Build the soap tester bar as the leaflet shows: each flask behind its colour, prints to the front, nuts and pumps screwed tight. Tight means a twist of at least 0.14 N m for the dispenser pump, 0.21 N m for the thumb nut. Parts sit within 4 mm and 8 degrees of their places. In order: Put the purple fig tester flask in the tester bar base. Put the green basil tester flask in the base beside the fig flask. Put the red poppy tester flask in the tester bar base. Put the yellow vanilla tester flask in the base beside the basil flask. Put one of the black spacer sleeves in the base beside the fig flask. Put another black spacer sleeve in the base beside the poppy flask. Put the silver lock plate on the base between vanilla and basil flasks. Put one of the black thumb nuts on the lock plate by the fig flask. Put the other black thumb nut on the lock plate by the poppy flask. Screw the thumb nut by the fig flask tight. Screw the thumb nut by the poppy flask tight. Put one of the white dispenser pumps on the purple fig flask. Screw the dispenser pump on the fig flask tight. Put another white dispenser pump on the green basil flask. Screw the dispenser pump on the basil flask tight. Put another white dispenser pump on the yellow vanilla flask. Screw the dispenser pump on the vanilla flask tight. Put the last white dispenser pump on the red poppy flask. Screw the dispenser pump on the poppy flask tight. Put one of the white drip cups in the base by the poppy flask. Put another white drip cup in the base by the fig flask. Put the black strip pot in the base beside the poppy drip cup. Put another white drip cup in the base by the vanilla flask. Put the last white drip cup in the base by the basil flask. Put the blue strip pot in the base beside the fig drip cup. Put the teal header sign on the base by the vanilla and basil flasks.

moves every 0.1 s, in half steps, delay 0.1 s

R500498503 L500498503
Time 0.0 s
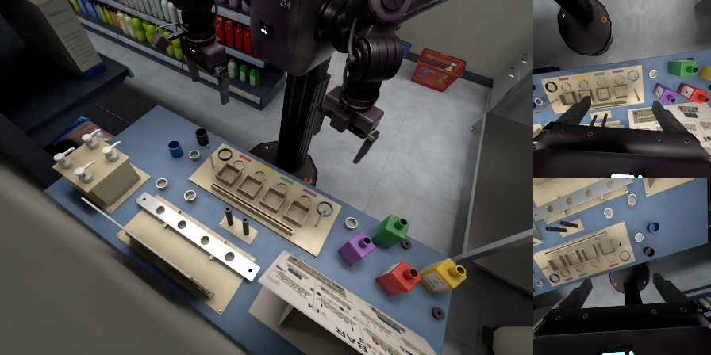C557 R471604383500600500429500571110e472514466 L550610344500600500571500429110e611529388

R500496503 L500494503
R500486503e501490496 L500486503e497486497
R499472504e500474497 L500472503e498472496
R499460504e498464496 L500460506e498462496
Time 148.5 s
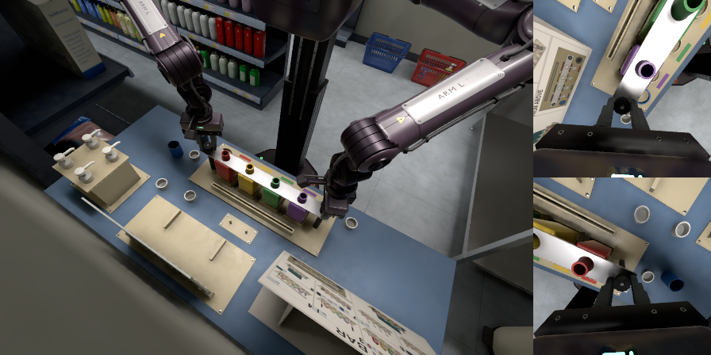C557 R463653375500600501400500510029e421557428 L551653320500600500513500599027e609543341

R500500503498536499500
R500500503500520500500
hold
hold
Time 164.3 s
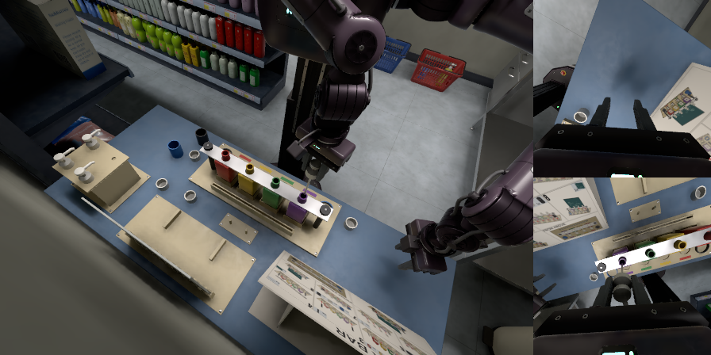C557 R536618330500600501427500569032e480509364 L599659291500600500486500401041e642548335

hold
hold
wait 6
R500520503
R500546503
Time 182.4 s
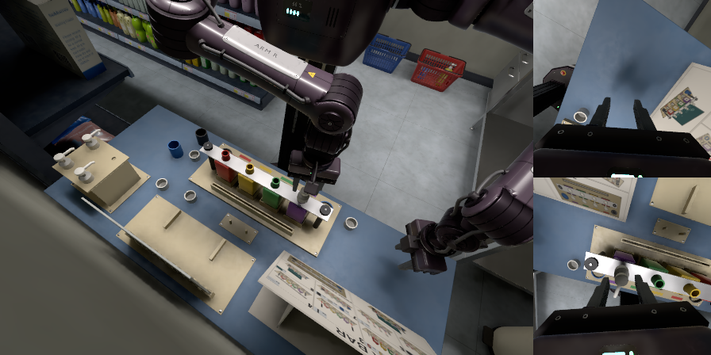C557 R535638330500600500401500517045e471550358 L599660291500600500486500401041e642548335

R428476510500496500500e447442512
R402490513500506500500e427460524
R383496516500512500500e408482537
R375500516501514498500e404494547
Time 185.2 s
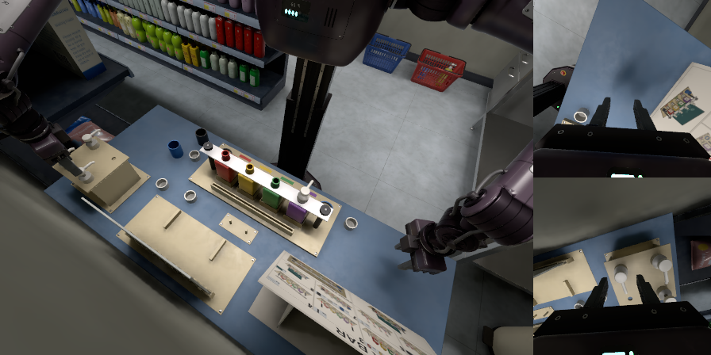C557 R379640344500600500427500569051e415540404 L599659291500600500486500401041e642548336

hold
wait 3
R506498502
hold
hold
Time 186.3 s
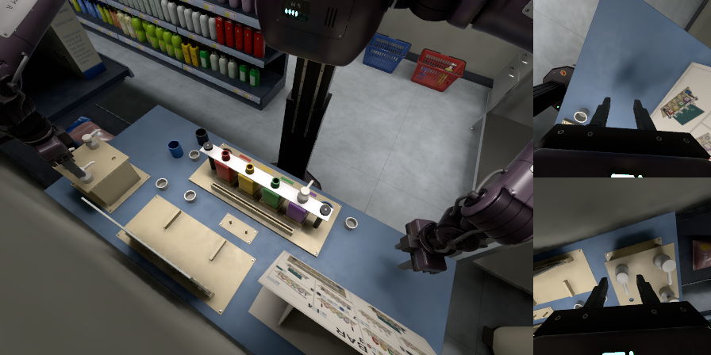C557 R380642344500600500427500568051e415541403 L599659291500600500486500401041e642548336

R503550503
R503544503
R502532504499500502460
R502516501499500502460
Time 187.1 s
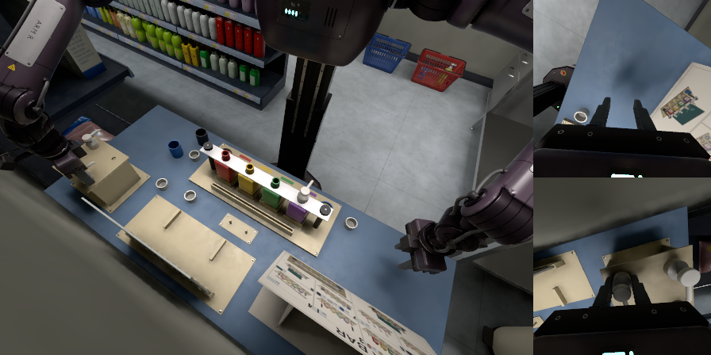C557 R380654344500600500427500568032e417549400 L599659291500600500486500401041e642548336

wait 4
R503472503
R503444503
R503422503
R502412504e494456510
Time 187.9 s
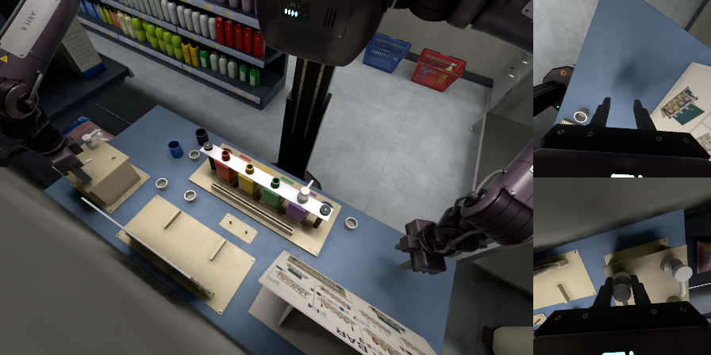C557 R380648344500600500426500568032e416545402 L599659291500600500486500401041e642548336

R502408504e495452509
R502412504e499458507
R505426504500494500500e502464504
R511440502500484500500e502474504
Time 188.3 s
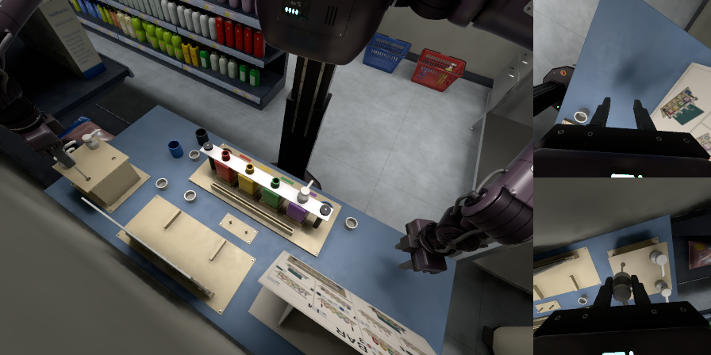C557 R380629344500600500426500568032e414535407 L599659291500600500486500401041e642548335

R528454501500460500500e502474504
R546472502502434501500
R562484501500416500500
R574490500501406498500
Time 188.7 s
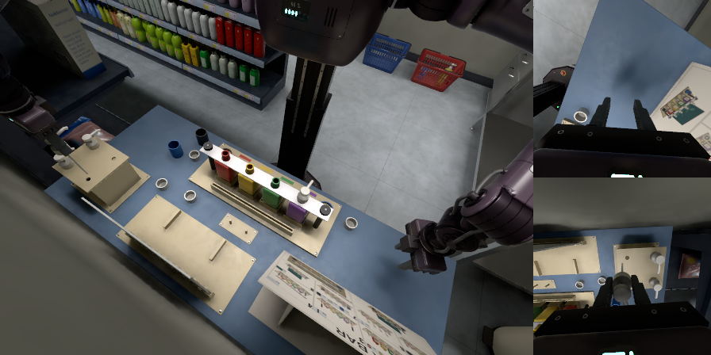C557 R386619344499600500410500543032e414529411 L599659291500600500486500401041e642548335

R575494502500402500500
R577494500500402500500e503482503
R577494500500402500500e507476495
R577494500500400500500
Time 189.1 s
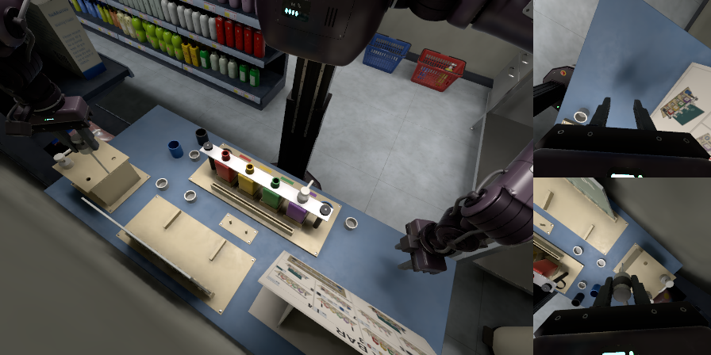C557 R402618344500600500404500471032e414525414 L599659291500600500486500401041e642548335

R578494501501400498500
R575492502501402498500
R575494502500402500500e510480482
R577494500500402500500e510482482
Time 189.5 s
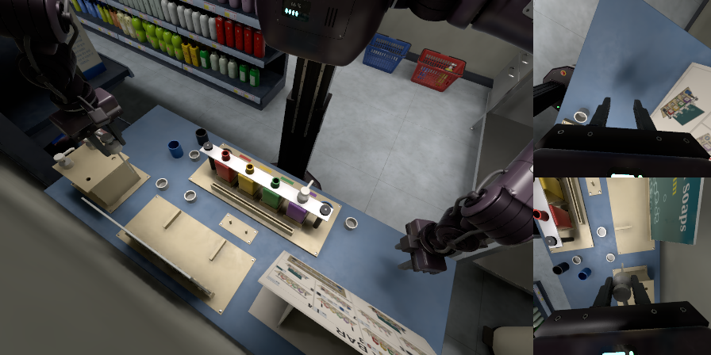C557 R419617343500600500451500413032e415521413 L599659291500600500486500401041e642548335

R577494500498402499500e508496478
R577494500501400498500
R575494502500400500500
R574494500498402499500
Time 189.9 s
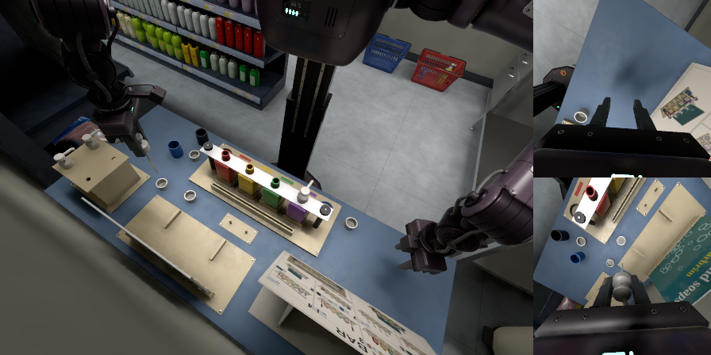C557 R436616343500600500524500403032e417519409 L599659291500600500486500401041e642548335

R575494502498402499500
R575494502500400500500e527476460
R574494500500400500500e532472456
R575494499501402498500e531476458
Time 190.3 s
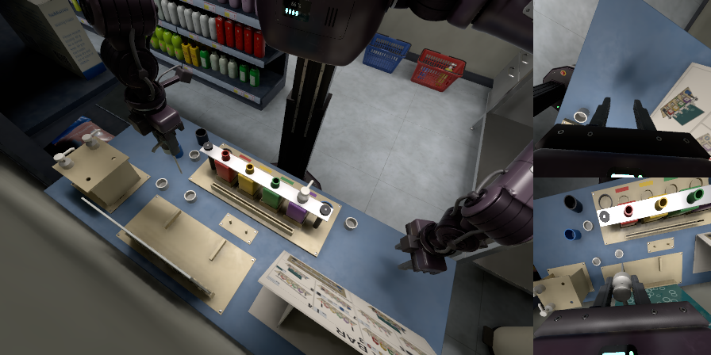C557 R453615343499600500585500447032e421514403 L599659291500600500486500401041e642548335

R575494502501402498500e534480458
R575494502500402500500e535478459
R575492502498402499500e541478459
R575492502498400499500e545476460
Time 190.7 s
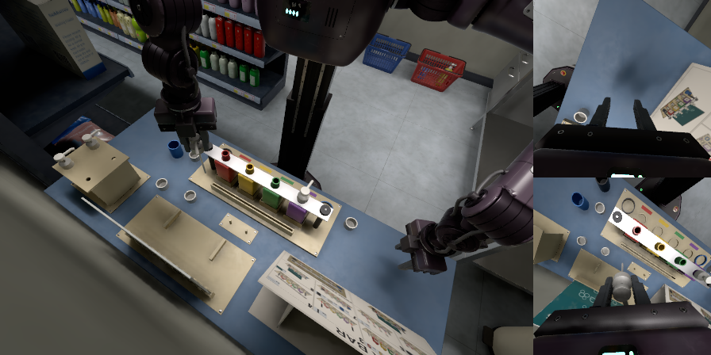C557 R470614342499600500598500519032e428509394 L599660291500600500486500401041e642548335

R575494502500400500500
R574494500500402500500
R574494500501402498500
R574494500501402498500
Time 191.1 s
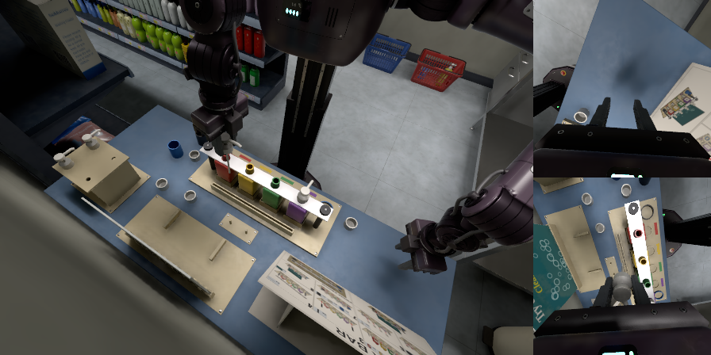C557 R486612342499600500558501582032e439504385 L599659291500600500486500401041e642548335

R572494502498402499500e563478470
R574494503498402499500e566476472
R572494502500402500500e568480474
R569496499501406498500e565486477
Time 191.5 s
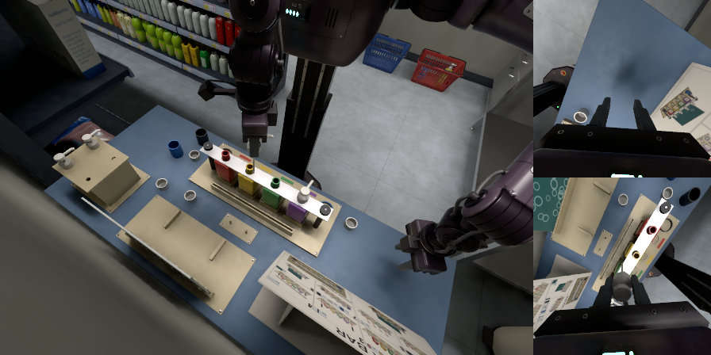C557 R503611342500600500486500599032e452499379 L599659291500600500486500401041e642548335

R557504501501422498500
R540512503498440499500
R520520504498464499500
R506524502500484500500
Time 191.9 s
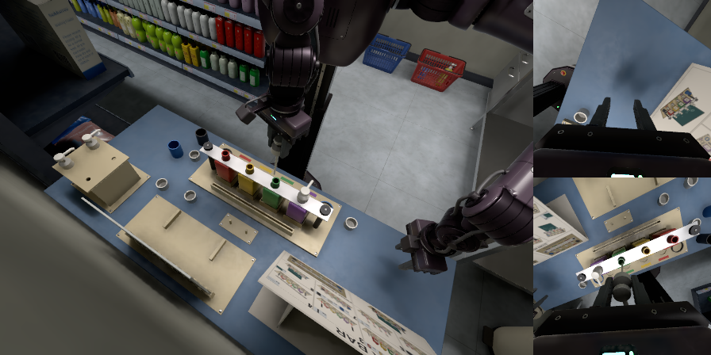C557 R516612341500600500432500574032e464497375 L600660291500600500486500401041e642548335

R500524503
R500520503
R499512504
hold
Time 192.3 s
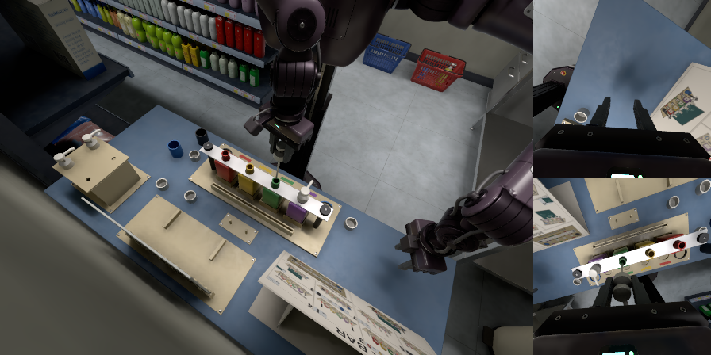C557 R517618341500600500427500569032e467499372 L599659291500600500486500401041e642548335

hold
hold
hold
hold
R496500502
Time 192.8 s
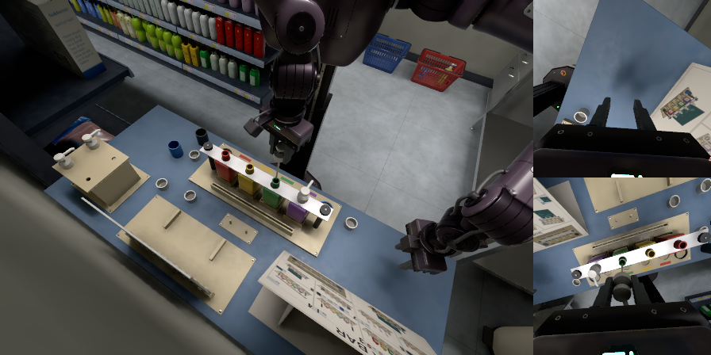C557 R517618341500600500427500569032e467500372 L599659291500600500486500401041e642548335

hold
hold
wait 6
R500520506
R502544507
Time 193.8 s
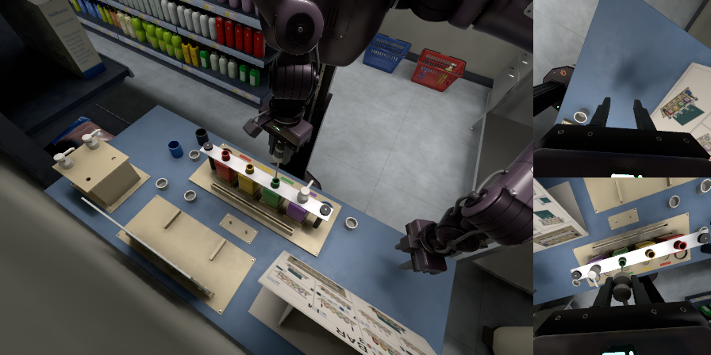C557 R516618341500600500427500569032e467500372 L599659291500600500486500401041e642548335

R500568506
R500582503
R499582502
R497570503e507558474
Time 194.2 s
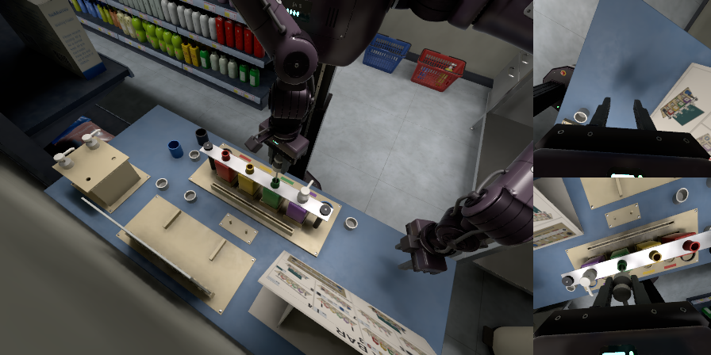C557 R517632342500600501427499569032e470509366 L599659291500600500486500401041e642548335

R499548504e497550482
R499530504498500499500e495540488
R497520503
R497518503
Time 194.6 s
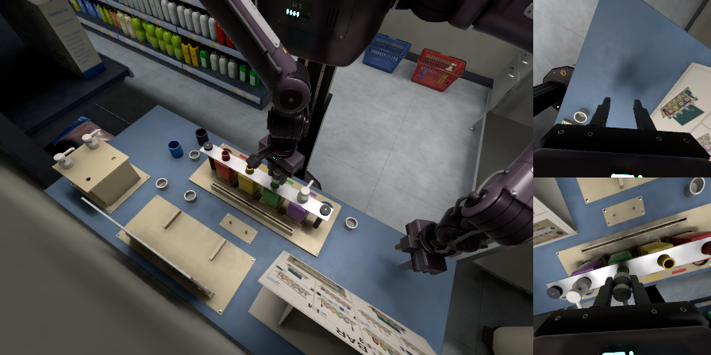C557 R517644342500600500427500569032e470519362 L599659291500600500486500401041e642548335

R500516503
R500514503e497522495
Re493522496
hold
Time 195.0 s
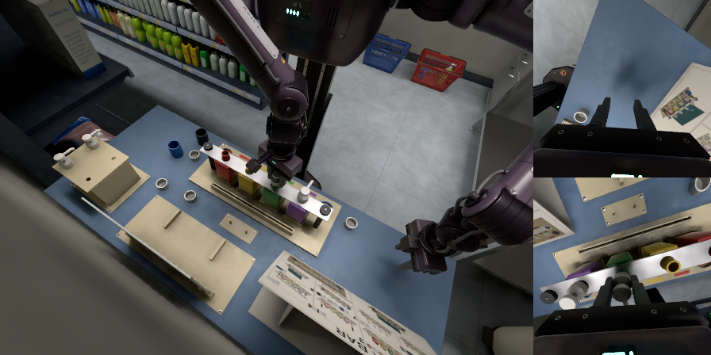C557 R517648342500600500427500569032e469523360 L599659291500600500486500401041e642548335

hold
hold
R500500503500544500500
R499500502500590500500
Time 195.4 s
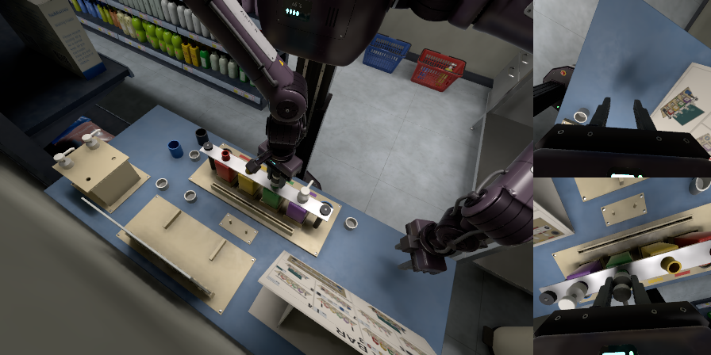C557 R517648342500600500427500569032e468524360 L599659291500600500486500401041e642548335

R499500502500606500500
R497500503500606500500
R499500504500606500500
R499500504500606500500
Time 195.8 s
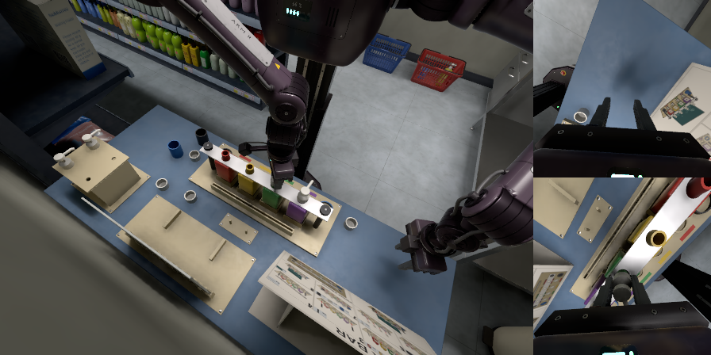C557 R517649342500600500492500600032e462531361 L599659291500600500486500401041e642548335

R500500503500606500500
R500500503501606498500e485532505
R499500504501606498500
R499500504500606500500
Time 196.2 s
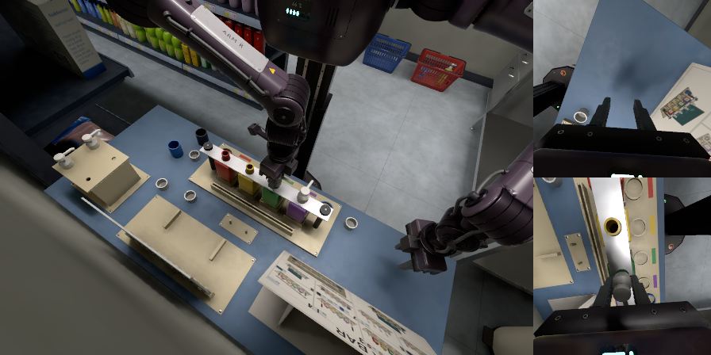C557 R517649341500600500567500574032e458539362 L599659291500600500486500401041e642548335

R499500504500606500500
R499500504501606498500
R500500503500606497500
R500500503500606500500
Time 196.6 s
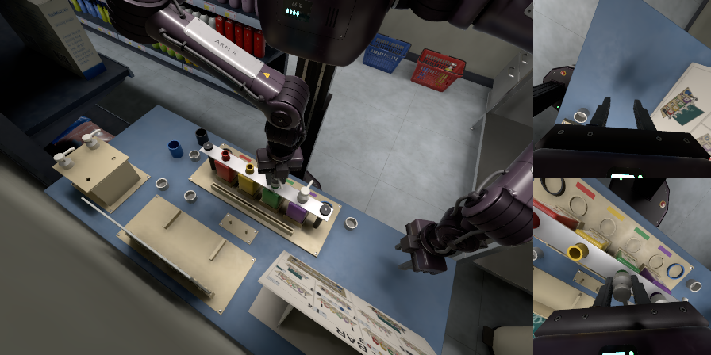C557 R516649342500600500600500503032e454547363 L599659291500600500486500401041e642548335

R500500503500606500500e495526506
R500500503498606499500e497512503
R500500503498606499500e499506502
R500500503500606500500e501498498
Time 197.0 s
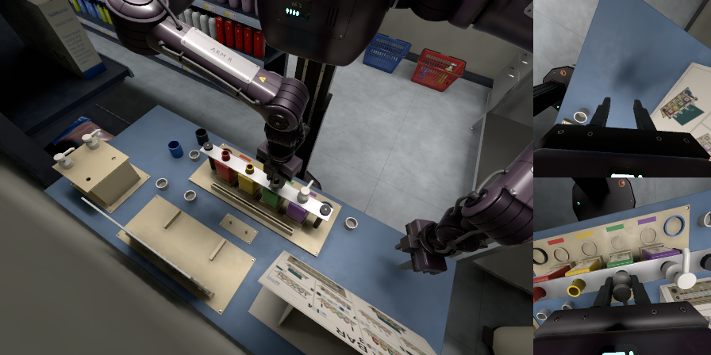C557 R516649342500600500571500430032e453552365 L599659291500600500486500401041e642548335

R500500503500606500500e500502500
R500500503498606499500e500500500
R500500503498606499500e500500500
R500500503500606500500e501496498
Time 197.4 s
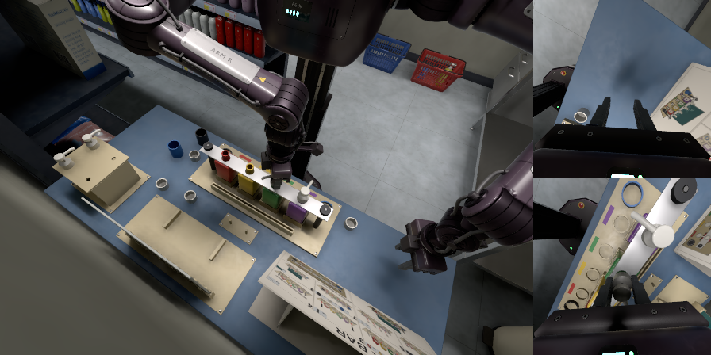C557 R516649342500600500498500400032e452552365 L599659291500600500486500401041e642548335

R500500503500606500500e504500498
R500500503500606500500e499506502
R500500503500608500500e500502500
R500500503500600500514
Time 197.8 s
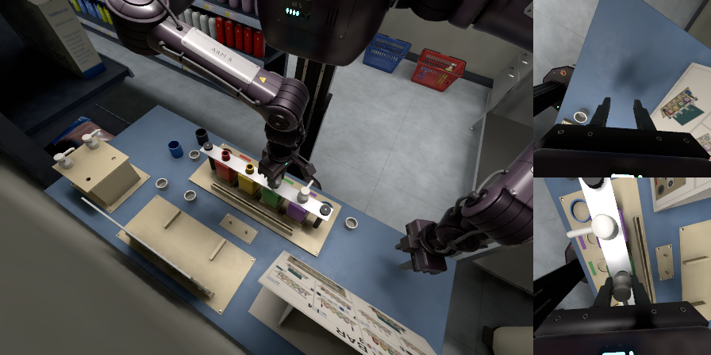C557 R517649342500600500427500432032e453553365 L599660291500600500486500401041e642548335

R500500503500562500500
hold
hold
hold
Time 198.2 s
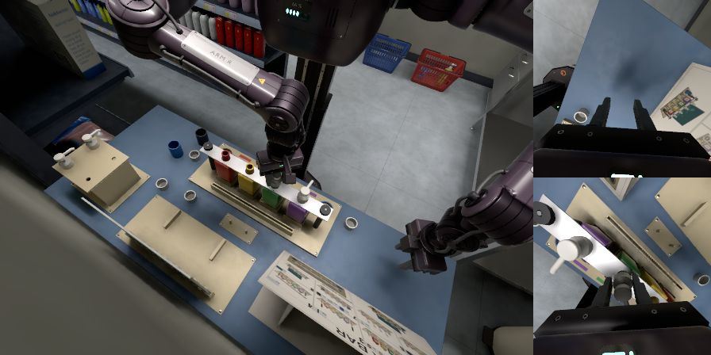C557 R517649342500600500404500473042e452554365 L599659291500600500486500401041e642548335

hold
hold
hold
R499474504498454499500e505458491
R499450504498408499500e510418485
